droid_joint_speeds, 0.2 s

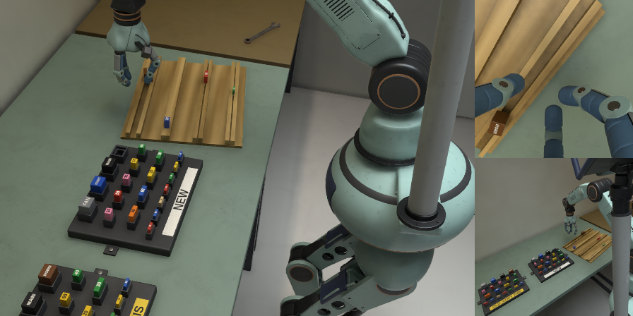R joints 6 35 79 2 57 -22, 567 -59 104, 1 1 -100, 97 26 1, 28, tips 0 -40 147, 12 7 147, -11 6 147. Torso joints 273. Base. Camera 150 1034 864, 10 -75 -65, -98 -19 7

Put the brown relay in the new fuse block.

[0.39, 0.18, -0.33, 0.05, 0.18, -0.68, 0.80, 0.000, 0.000, 0.000, 0.000, 0.000, 0.000, 0.000, 0.000, 0.000, 0.000, 0.000, 0.000, 0.00]
